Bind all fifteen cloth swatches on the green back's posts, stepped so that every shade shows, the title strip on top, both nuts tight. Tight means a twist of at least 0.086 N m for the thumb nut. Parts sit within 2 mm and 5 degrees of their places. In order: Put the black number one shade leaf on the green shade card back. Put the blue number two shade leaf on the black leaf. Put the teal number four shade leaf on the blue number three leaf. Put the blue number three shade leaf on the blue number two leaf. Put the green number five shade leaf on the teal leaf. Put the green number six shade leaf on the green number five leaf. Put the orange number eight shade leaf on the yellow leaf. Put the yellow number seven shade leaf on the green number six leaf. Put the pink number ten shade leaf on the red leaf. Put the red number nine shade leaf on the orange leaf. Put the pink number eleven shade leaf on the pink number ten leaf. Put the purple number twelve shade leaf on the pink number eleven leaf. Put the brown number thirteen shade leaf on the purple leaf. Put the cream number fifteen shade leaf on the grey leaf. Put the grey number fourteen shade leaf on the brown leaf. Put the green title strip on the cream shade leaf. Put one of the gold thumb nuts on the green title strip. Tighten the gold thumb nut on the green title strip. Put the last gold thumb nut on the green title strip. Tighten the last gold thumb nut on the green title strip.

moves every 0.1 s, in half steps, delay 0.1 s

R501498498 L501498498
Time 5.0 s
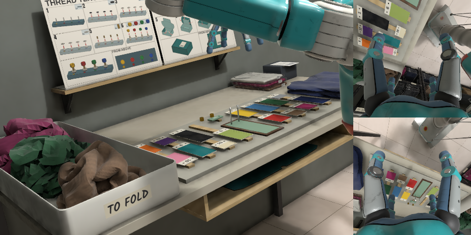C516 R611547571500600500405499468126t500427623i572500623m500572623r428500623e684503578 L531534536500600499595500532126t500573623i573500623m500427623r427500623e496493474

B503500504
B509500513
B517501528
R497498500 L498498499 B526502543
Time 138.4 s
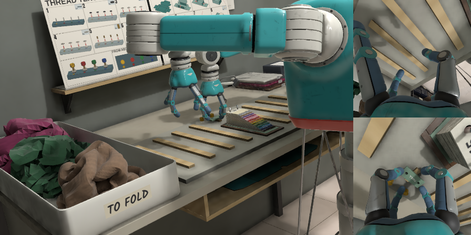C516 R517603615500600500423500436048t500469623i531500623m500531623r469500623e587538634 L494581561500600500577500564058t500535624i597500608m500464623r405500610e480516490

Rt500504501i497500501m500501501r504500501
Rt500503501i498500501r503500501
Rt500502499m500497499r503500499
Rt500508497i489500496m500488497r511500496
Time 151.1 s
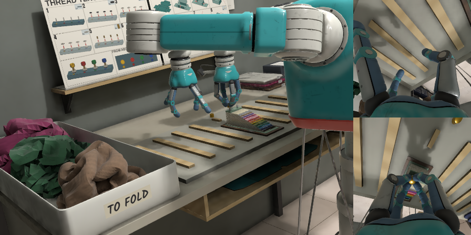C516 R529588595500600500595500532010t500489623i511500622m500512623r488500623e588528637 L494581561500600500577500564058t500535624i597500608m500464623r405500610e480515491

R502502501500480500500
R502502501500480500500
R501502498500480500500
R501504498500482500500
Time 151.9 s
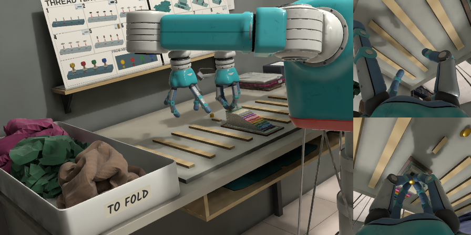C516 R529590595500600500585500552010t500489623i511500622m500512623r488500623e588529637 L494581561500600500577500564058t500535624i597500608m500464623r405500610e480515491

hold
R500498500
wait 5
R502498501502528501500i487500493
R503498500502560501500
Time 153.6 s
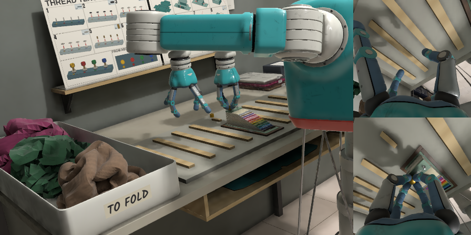C516 R529590595500600500541500409010t500489623i511500622m500512623r488500623e589533637 L494581561500600500577500564058t500535624i597500608m500464623r405500610e480515490

R501500498500618500500
R501500498500616500500e498502499
R501500498502616501500
R501500498502616501500
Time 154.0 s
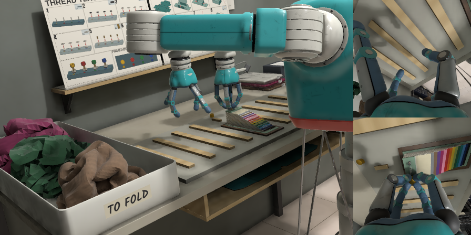C516 R529590595500600500456500410010t500489623i511500622m500512623r488500622e589534637 L494581561500600500577500564058t500535624i597500608m500464623r405500610e480515490

R501500498500618500500
R501500498500616500500
R501500498502616501500
R501500498500616503500
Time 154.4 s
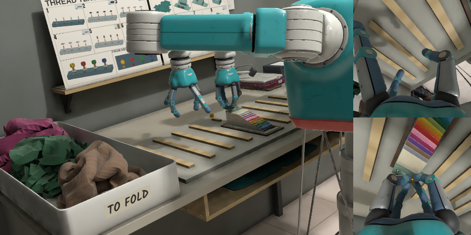C516 R529590595500600500403500477010t500489623i511500622m500512623r488500622e589536637 L494581561500600500577500564058t500535624i597500608m500464623r405500610e480515490

R501500498499616502500
R501500498500618500500
R501500498502616501500e500508497
R501500498502616501500
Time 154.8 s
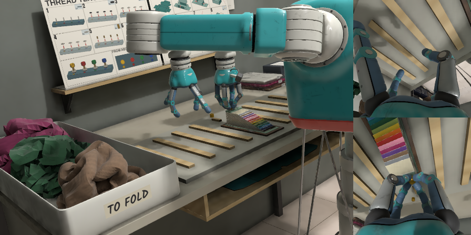C516 R529590595500600500414500551010t500489623i511500622m500512623r488500622e590539636 L494581561500600500577500564058t500535624i597500608m500464623r405500610e480515490

R500500500500616500500
R500500500499616502500
R500498500502618501500
R501500498502616501500e501514496
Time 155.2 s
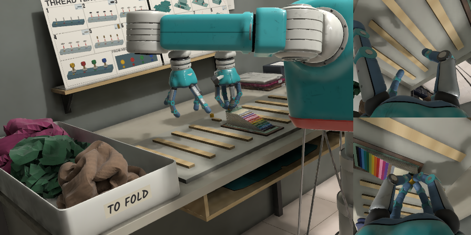C516 R529590595500600500494500600010t500489623i511500622m500512623r488500623e590542635 L494581561500600500577500564058t500535624i597500608m500464623r405500610e480515491

R500500500502616501500
R502498501500610500500
R502500501500568500500
R501500498502524501500
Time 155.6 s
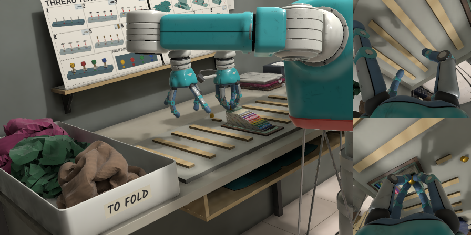C516 R529590595500600500562500578010t500489623i511500622m500512623r488500623e590545634 L494581561500600500577500564058t500535624i597500608m500464623r405500610e480515491

hold
hold
R503500500500494500500t500508496i490500495m499488494r512500494
R503500500500486500500t500503498i496500498m500496498r504500498
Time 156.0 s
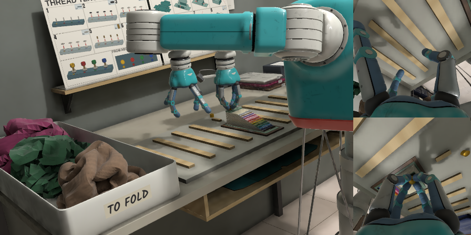C516 R529590595500600501563500578010t500489623i511500622m500512623r488500623e590545634 L494581561500600500577500564058t500535624i597500608m500464623r405500610e480515491

R503502500500466500500t500499500i501500500m500501500r499500500
R503502500498442499500t500498500i502500500m500502500r498500500
R503500500498416499500t500497500i503500500m500503500r497500500e499486504
R501498498500394500500
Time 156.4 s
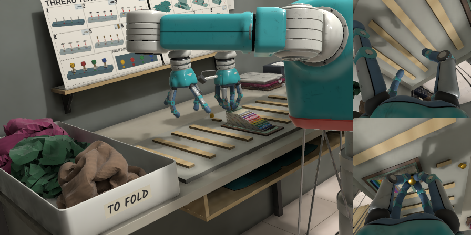C516 R529591595500600500526500596014t500486623i514500623m500514623r486500623e590544635 L494581561500600500577500564058t500535624i597500608m500464623r405500610e480515491

R501496498500386500500
R501496498500384500500t500499500
R500496500500384500500t500499500i501500500m500501500r499500500e499482504
R501498498500384500500
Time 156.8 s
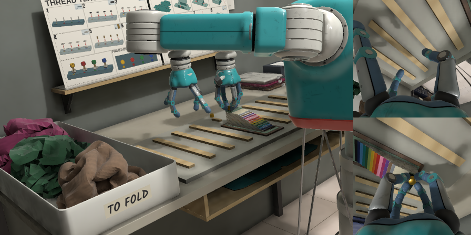C516 R529591595499600500444500583018t500485623i515500623m500516623r485500623e590540636 L494581561500600500577500564058t500535624i597500608m500464623r405500610e480515491

R501498498498386499500t500499500
R501496498500384497500
R500496500501386498500
R501498498500384500500
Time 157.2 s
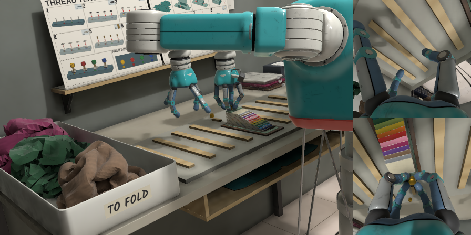C516 R529591595500600500401500512019t500484623i516500623m500516623r484500623e589538636 L494581561500600500577500564058t500535624i597500608m500464623r405500610e480515491

R503498500500384500500e499482504
R501496498500384500500
R501496498498384499500
R501496498498384499500
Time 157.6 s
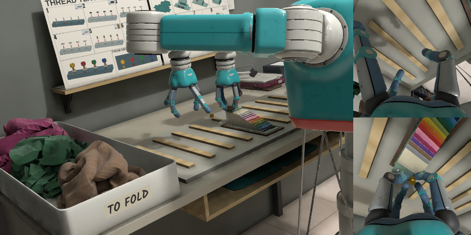C516 R529591595500600499427500432019t500484623i516500623m500516623r484500623e589535637 L494581561500600500577500564058t500535624i597500608m500464623r405500610e480515490

R501498498500384500500
R501498498500384500500
R501498498501386498500
R500496500500386500500e500488500
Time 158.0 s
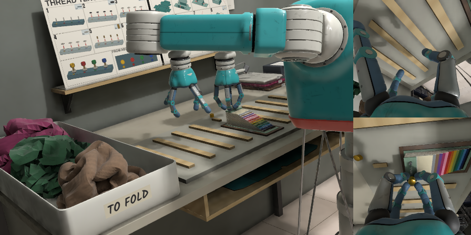C516 R529591595501600500505500400019t500484623i516500623m500516623r484500623e589534637 L494581561500600500577500564058t500535624i597500608m500464623r405500610e480515490

R501496498500384500500
R503498500500384500500
R501498498500384500500
R500496500500386500500
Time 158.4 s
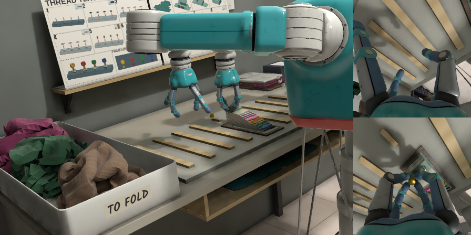C516 R529591595500600500579500439019t500484623i516500623m500516623r484500623e589532637 L494581561500600500577500564058t500535624i597500608m500464623r405500610e480515491

R501496498500384500500
R501496498500384500500
R501498498500384500500e497488500
R503498500501394498500
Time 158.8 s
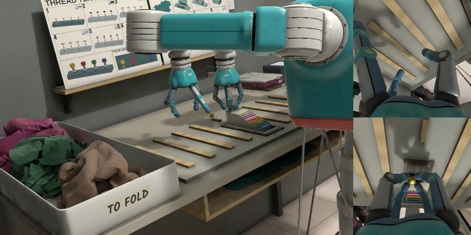C516 R529591595500600500598500521019t500484623i516500623m500516623r484500623e589530637 L494581561500600500577500564058t500535624i597500608m500464623r405500610e480515491

R503496500501434498500
R501496498500476500500
hold
hold
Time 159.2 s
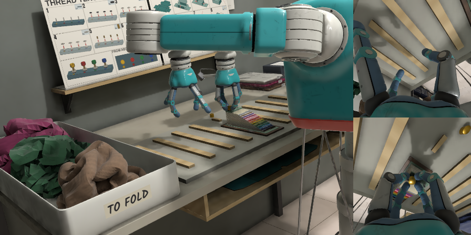C516 R529591595500600501587500549019t500484623i516500623m500516623r484500623e589530637 L494581561500600500577500564058t500535624i597500608m500464623r405500610e480515490

R500498500500502500500t500504500i497500500m500496500r503500500
R501496498500506500500i496500500r504500500
R501496498500510500500t500505500m500496500r504500500
R501496498500516500500t500505500i496500500m500495500r505500500
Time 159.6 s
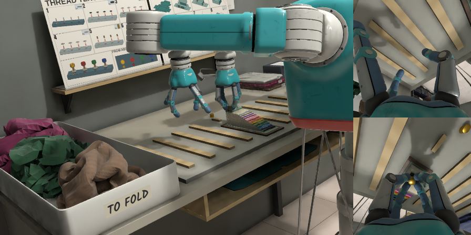C516 R529591595500600500589500545013t500487623i513500623m500514623r487500623e588530637 L494581561500600500577500564058t500535624i597500608m500464623r405500610e480515490

R501498498499536502500t500501500i499500500m500499500r501500500
R503498500499558502500t500504497i493500496m500492496r507500496
R503498500500582500500t500508494i487500492m500486491r513500492
R501498498500602500500t500511493i484500490m500483489r516500490
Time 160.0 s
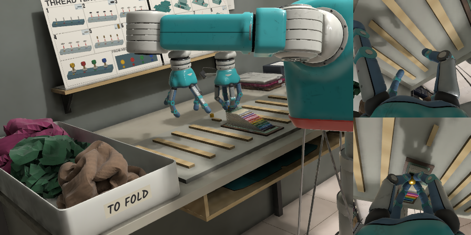C516 R529591595500600500600500505010t500488623i512500622m500512623r488500623e589531637 L494581561500600500577500564058t500535624i597500608m500464623r405500610e480515490

R501496498502612501500i485500491m500485491r515500491
R501494498502616501500t500510495i486500492r514500492e498500499
R501494498500614500500
R500496500500612500500
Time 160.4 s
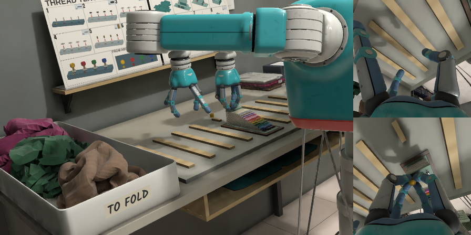C516 R529591595500600500570500428009t500489622i511500622m500511622r489500622e589532637 L494581561500600500577500564058t500535624i597500608m500464623r405500610e480515490

R500496500502614501500
R501496498502614501500
R501496498502614501500e498500499
R501496498500616500500
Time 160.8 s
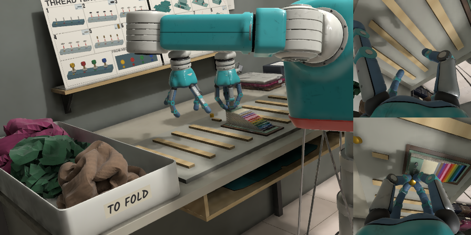C516 R529591595500600500503500400009t500489622i511500622m500511622r489500622e589534637 L494581561500600500577500564058t500535624i597500608m500464623r405500610e480515490

R501496498499614502500
R501496498502614501500
R501496498502614501500
R501496498500614500500
